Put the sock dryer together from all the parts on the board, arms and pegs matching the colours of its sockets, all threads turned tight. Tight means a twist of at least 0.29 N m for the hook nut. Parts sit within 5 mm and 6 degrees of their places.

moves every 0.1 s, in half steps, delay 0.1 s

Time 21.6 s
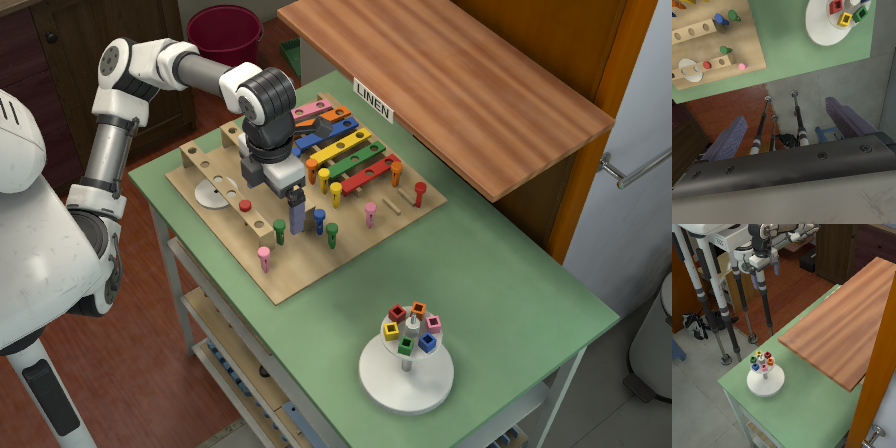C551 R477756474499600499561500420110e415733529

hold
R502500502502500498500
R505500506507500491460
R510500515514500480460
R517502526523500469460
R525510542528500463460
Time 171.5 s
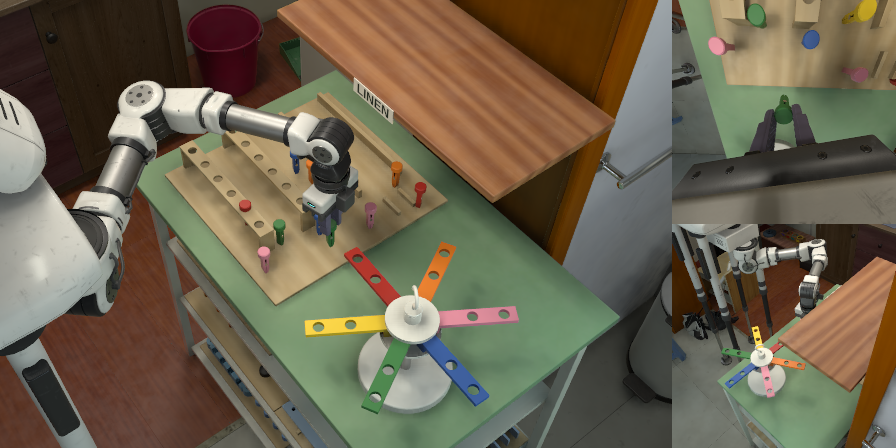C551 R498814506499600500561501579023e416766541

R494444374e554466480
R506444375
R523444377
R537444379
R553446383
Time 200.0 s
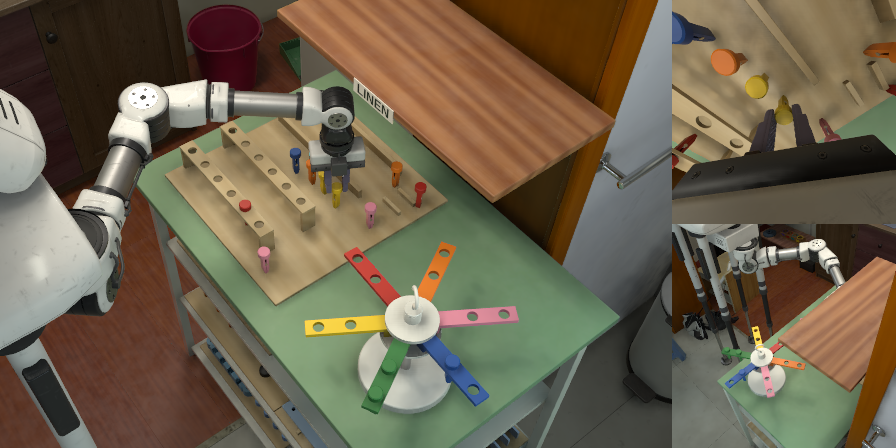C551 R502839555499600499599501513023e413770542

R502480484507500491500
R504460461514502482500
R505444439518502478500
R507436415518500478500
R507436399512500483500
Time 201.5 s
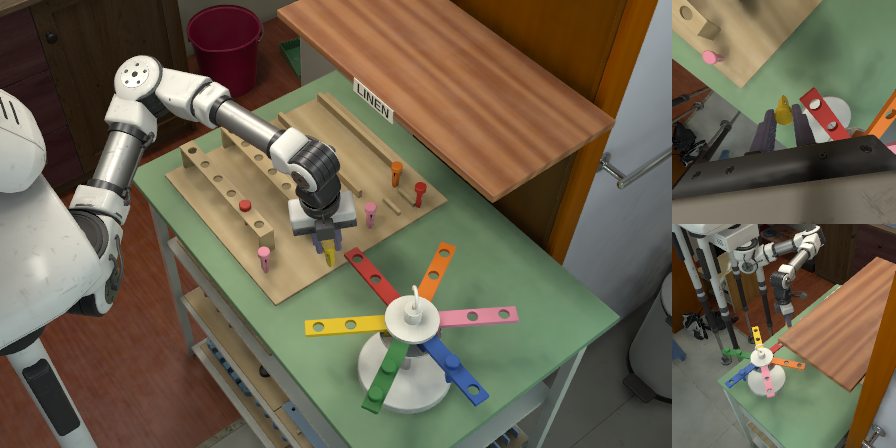C551 R498802484507600505599492513023e422748535

R527456382493500507500e600496459
R538460387493500507500e597484447
R539468399495500507500
R535480416494500505500
R522496447496500502500
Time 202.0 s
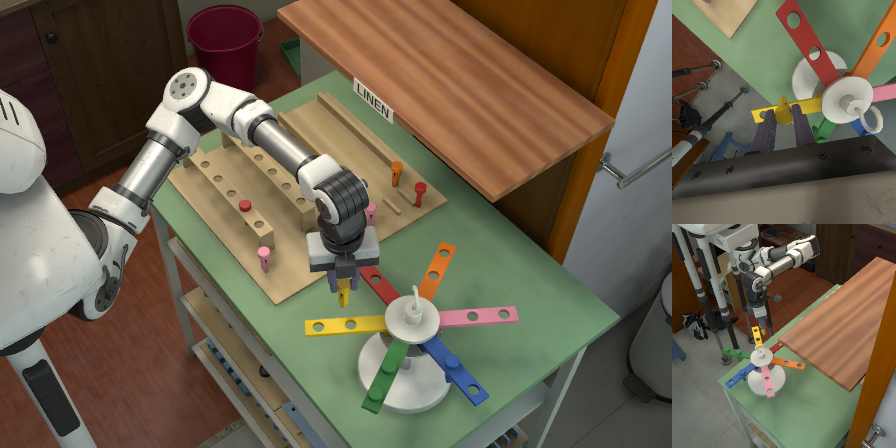C551 R506793457501600501599499513023e445745522

R513508472
R505510489
hold
hold
hold
R500506502
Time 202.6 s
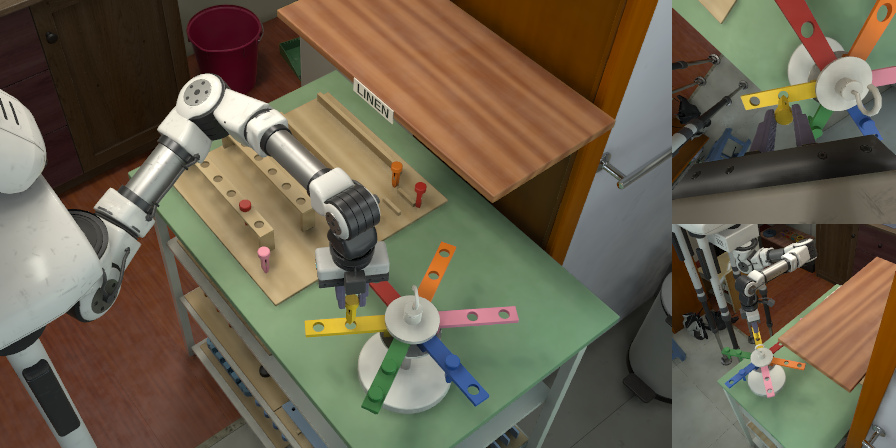C551 R508794453501600500599499513023e448746520

R500516502
R500524502
R500530502
R500536502
R500542500
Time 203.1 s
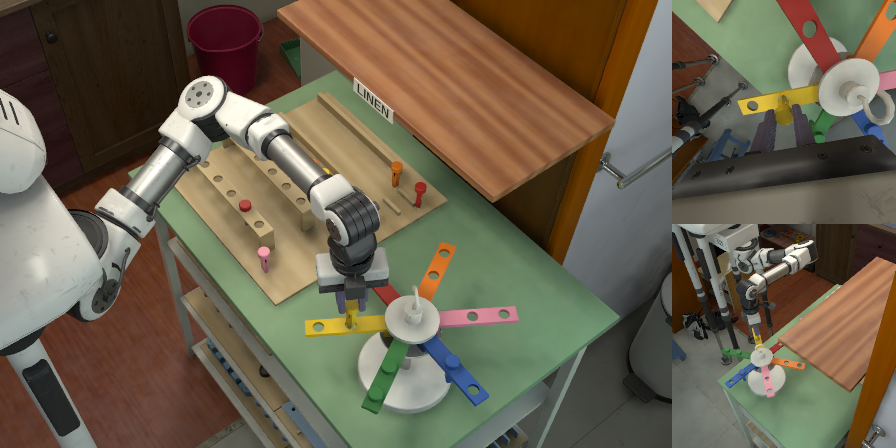C551 R508800453501600500599499513023e448748521

R500544500
R500542500
R500532500
R500520500
R500508500498500500500
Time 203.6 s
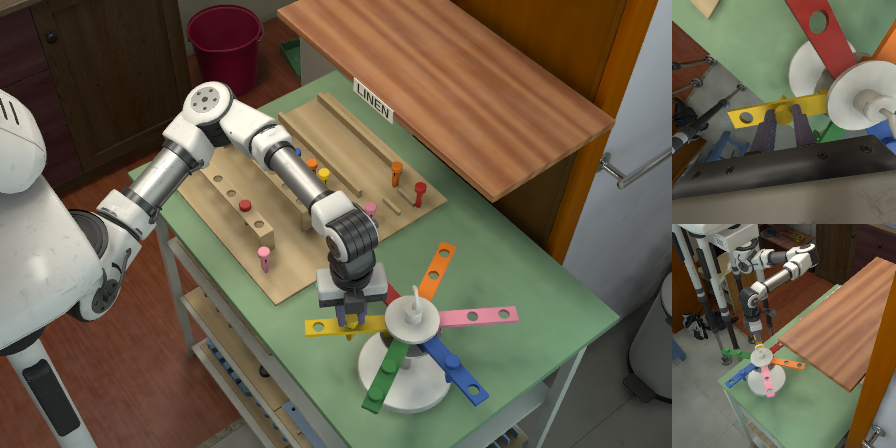C551 R508809453501600500599499513023e449752522

hold
hold
R500500500
R500500500500500500510
hold
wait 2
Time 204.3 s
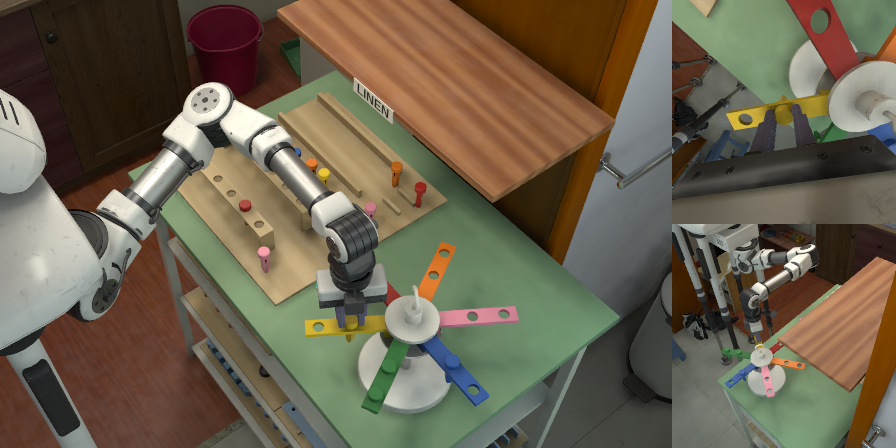C551 R508810453501600499599500513032e449753523

hold
hold
R500486500
R498470502500500500505
R497448512
R495438527502498500500
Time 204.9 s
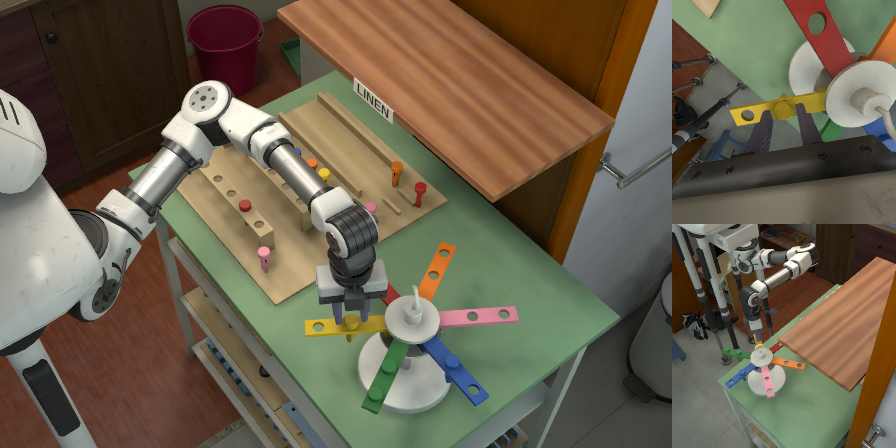C551 R508804454501600499599500513033e448750523

R490444553502496500500
R487466580500494500500
R486494606500492500500
R483516621502492498500
R482534625504492498500
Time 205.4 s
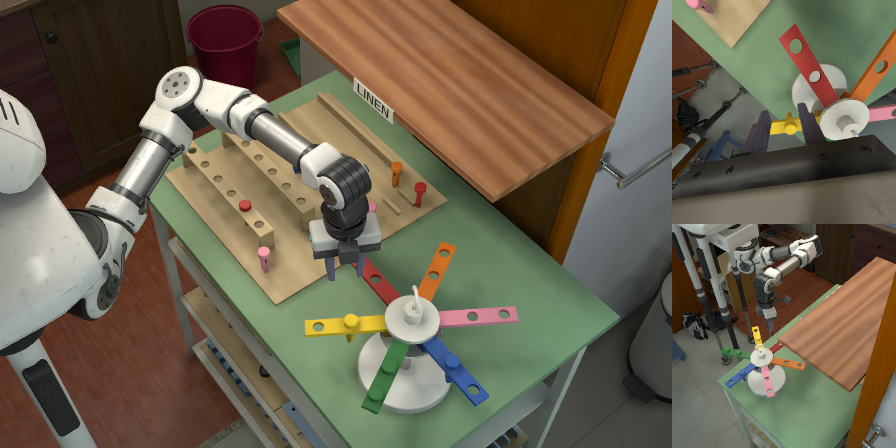C551 R505798476502600500598499518038e433750531

R481544623504492498500
R481552619504492496500
R481558615505494493500
R478562613507494493500
R478564613507494493500
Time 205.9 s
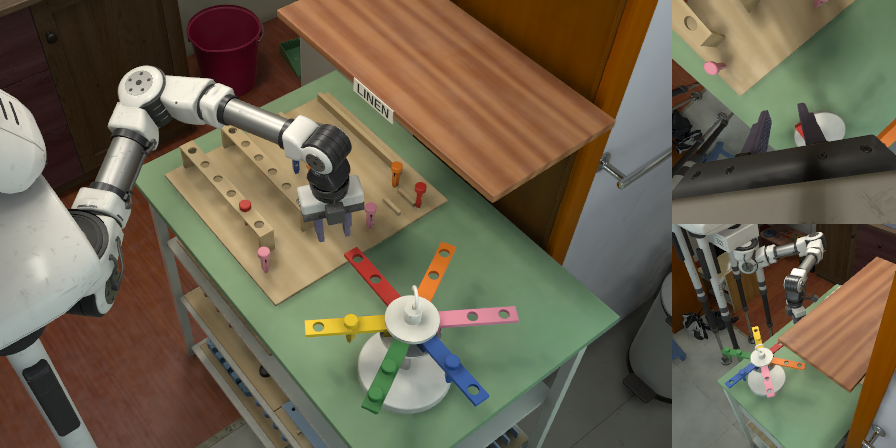C551 R499811506506600503597493524038e413759540

R480564613505494493500
R482562613505492493500
R485556616504492496500
R487548620500492500500
R494538625496492504500
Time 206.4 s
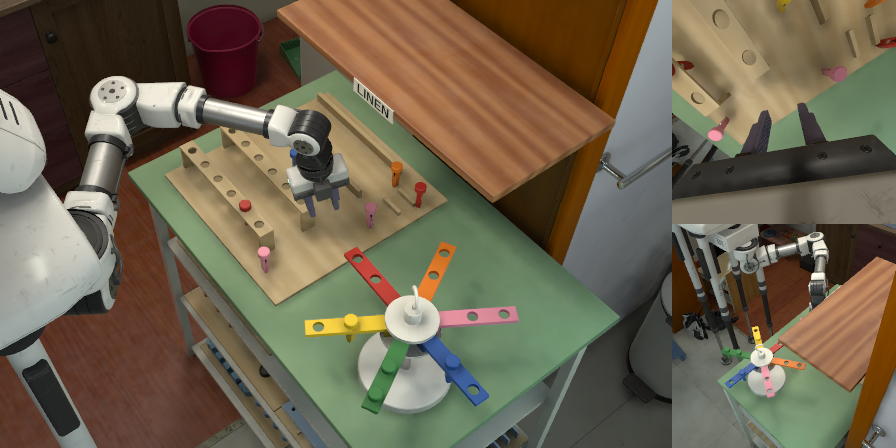C551 R495826535509599506595489530038e400769543

R500528627493490509500
R503516618491490511500
R506510604491492511500
R506506576495494509500
R503504546497496506500
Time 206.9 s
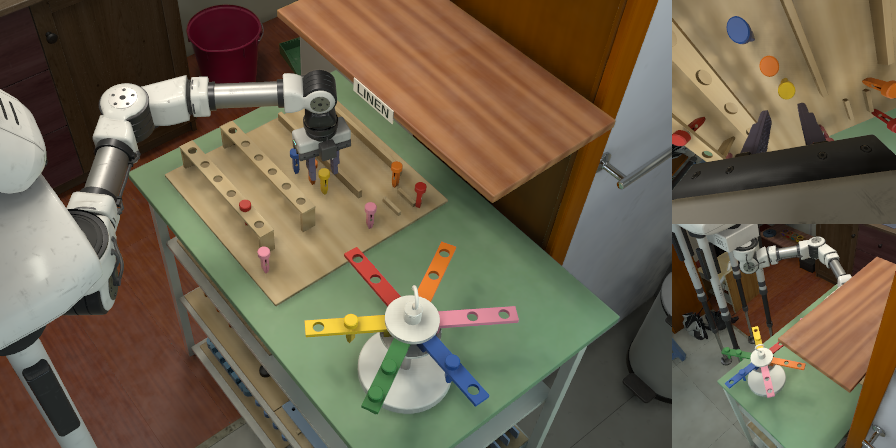C551 R495832562500600499593500537038e406772543

R502502520
hold
hold
hold
R500506500
R500516500
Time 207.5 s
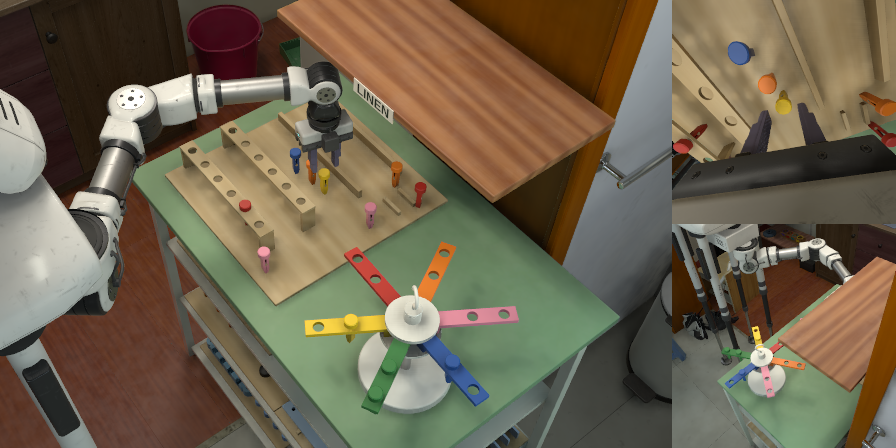C551 R495832565499600499593501538038e408773543

R500526500
R500530500
R500526500
R500518500
hold
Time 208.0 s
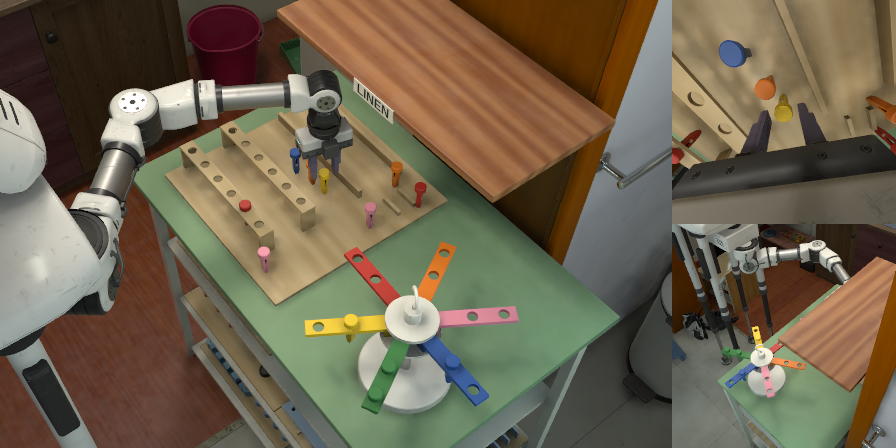C551 R495838565499600499593501538038e408776544

R500504500
R500500500500500500462
hold
hold
hold
hold
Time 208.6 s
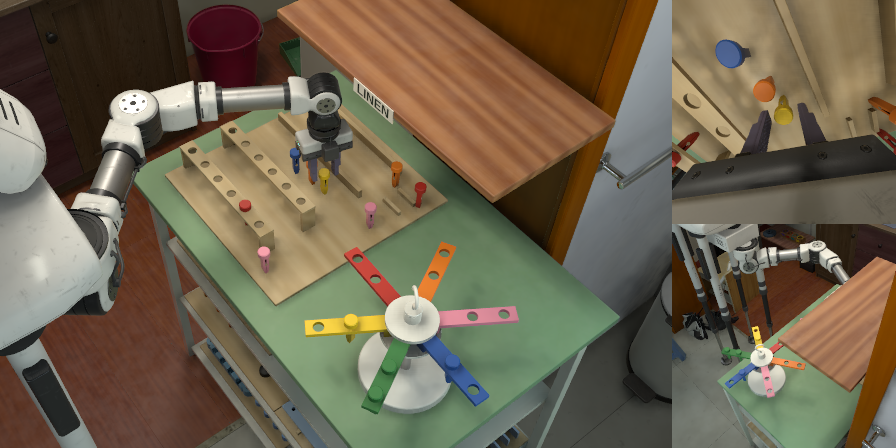C551 R495839565499600499593501538035e408776544

hold
hold
hold
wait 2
R503490490504500496500
R507480475505500493500
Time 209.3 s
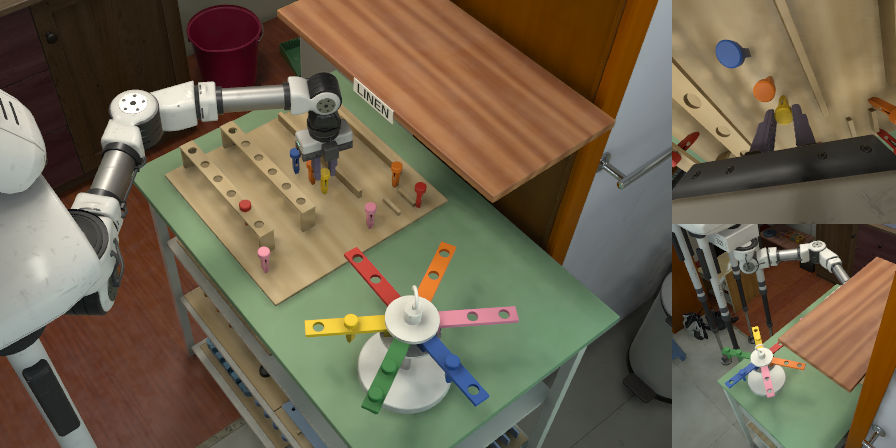C551 R495839564500600499593500538023e407776544

R510462447509504489500
R511450420509510487500
R506444395509516491500
R501450379506520495500e488472497
R496454372502524500500e502474496
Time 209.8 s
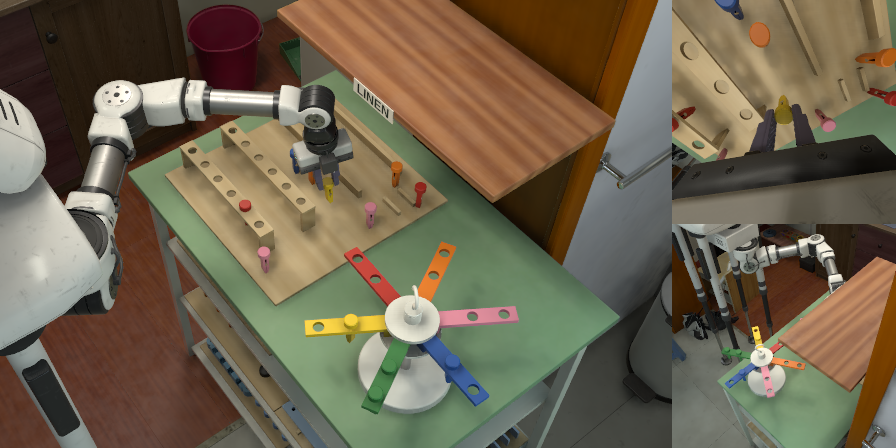C551 R497826543509599507595489528023e402769543

R492458372498526504500e512480497
R492456372499528506500e527470493
R494454372499528506500e533470492
R494452372499526506500
R494450372497526506500
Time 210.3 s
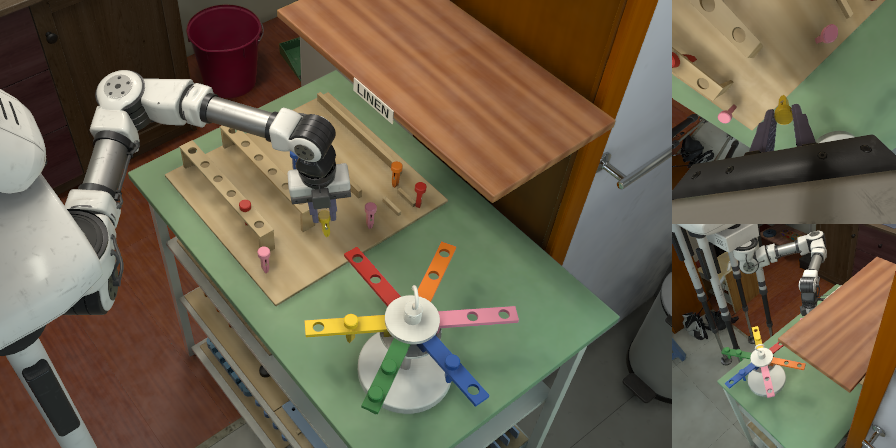C551 R496814511507600505600493505023e408761542

R494446374497526506500
R496446374497528506500
R496446376497528506500
R496448374495528507500
R496450374497526506500
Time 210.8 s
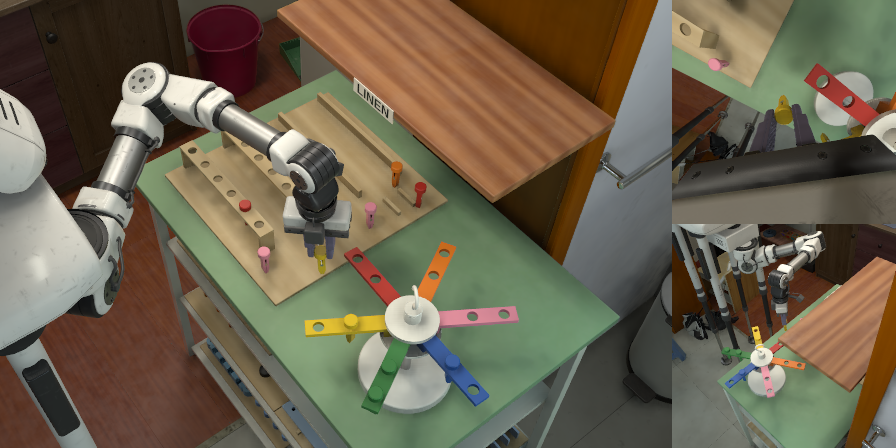C551 R494801479503600502598498482023e424752536

R498454375496526504500
R500462387496526502500
R500474405496522502500
R499492436498514502500
R500506466498508502500
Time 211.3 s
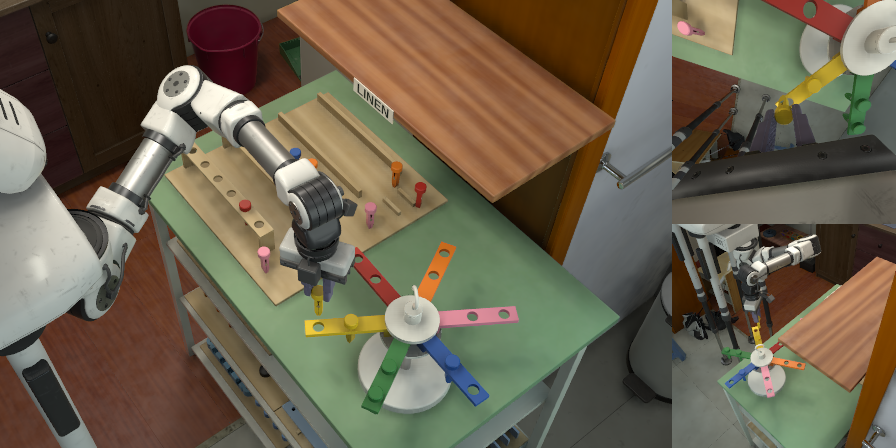C551 R494792454500600500593500463023e441746525

R501510488
hold
hold
hold
R500508500
R500516500
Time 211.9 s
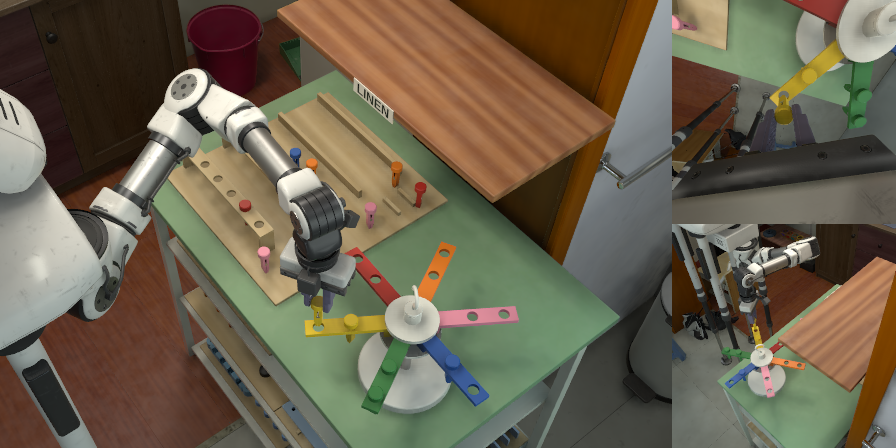C551 R494794452499600499592500461023e442747525

R500524500
R500530500500500498500
R500538500
R500540502
R500542502
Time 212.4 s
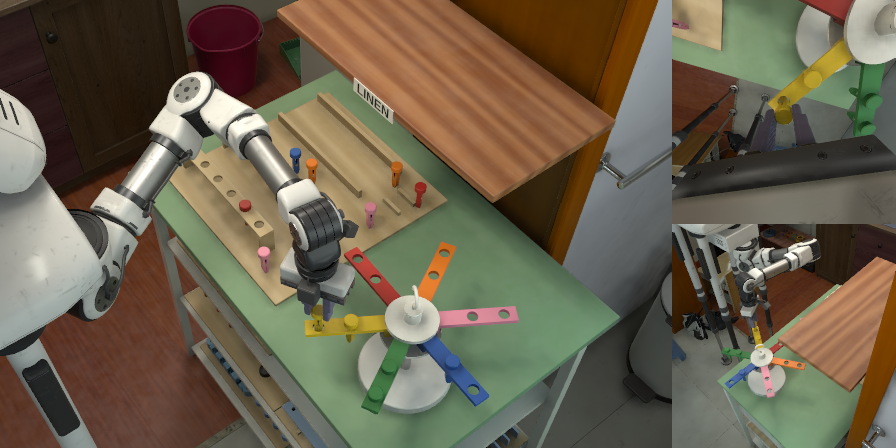C551 R494802452500600499592500461023e443750526

R500542500
R500534500
R500520500
R500508500
hold
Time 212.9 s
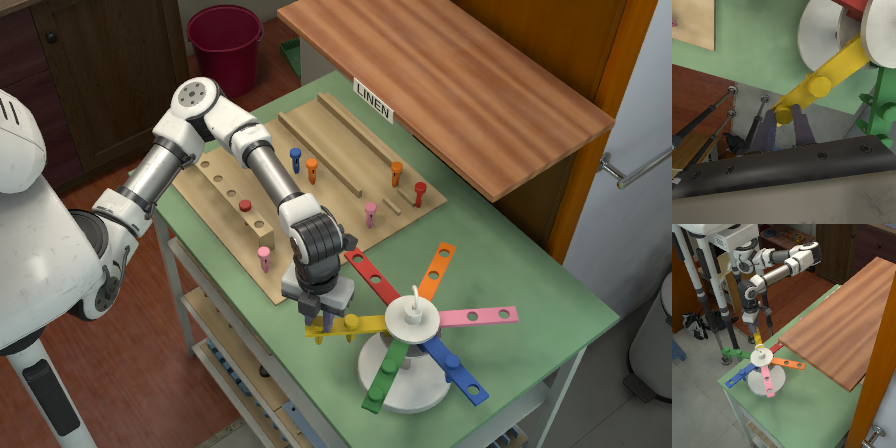C551 R494809452500600499592499461023e443754527

R500500500
hold
R500500500500500500510
hold
hold
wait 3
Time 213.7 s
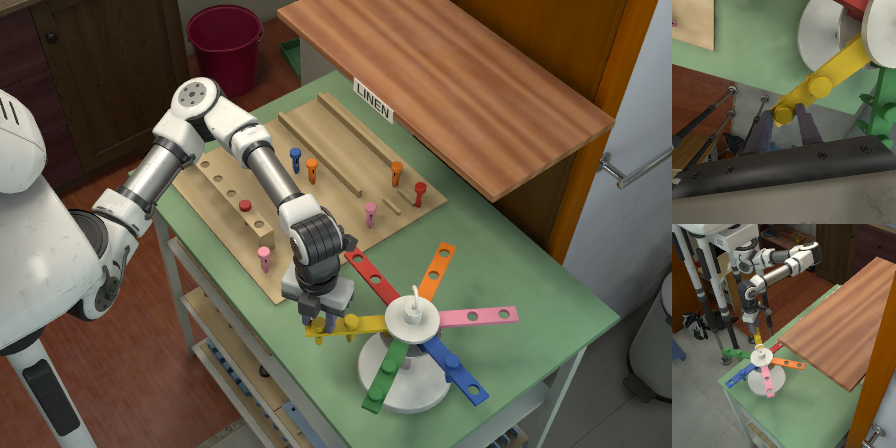C551 R494809452500600499592499461033e443754527

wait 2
R501488508
R502476518500498500505
R503470542500494500500
R502472568500492502500
R497490599500486502500
R491510620500480500500
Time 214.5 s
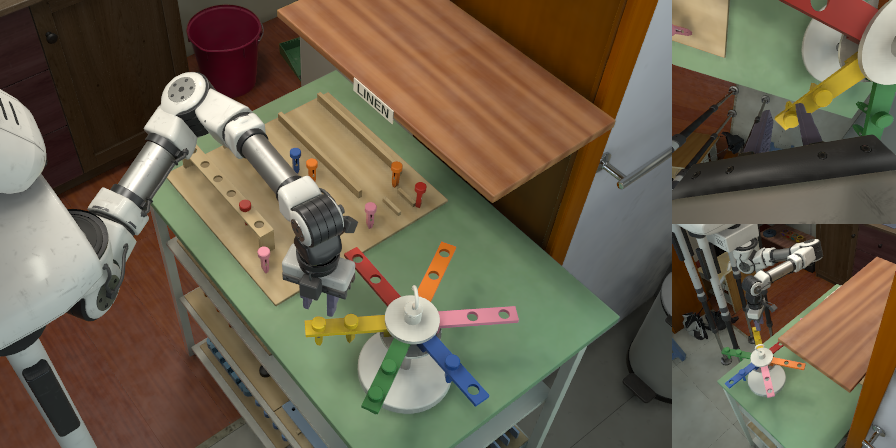C551 R495804462500600499594500465038e434753532

R484528629500478500500
R482536629500478500500
R482542627502476502500
R480544625502476502500
R478548625502476500500
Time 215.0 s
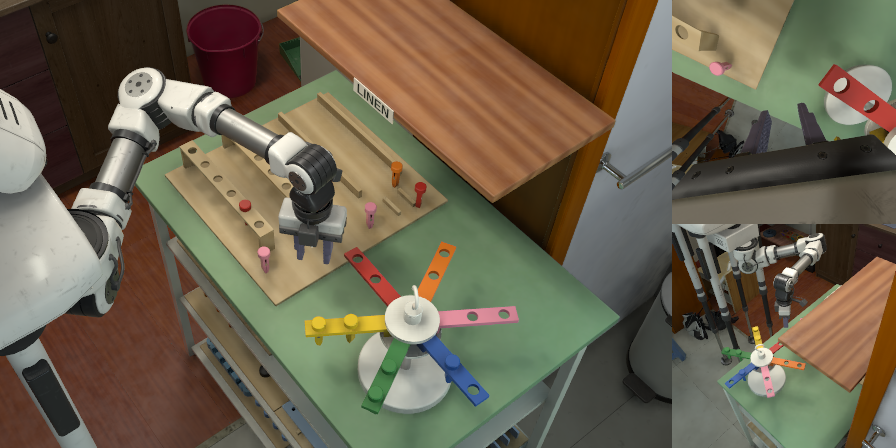C551 R490812494499600499599501485038e411761541

R478550625500476500500
R477550623500478500500
R477548623502478500500
R478542625502476500500
R480536627502476500500
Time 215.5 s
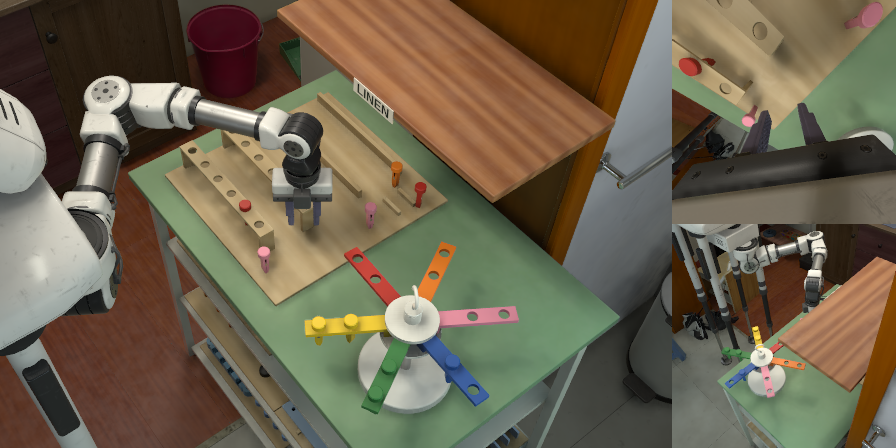C551 R484825526499600499600501505038e395769543

R484528631500476500500
R487520632502476500500
R489510634502476500500
R492502632502478500500
R496500623502480500500
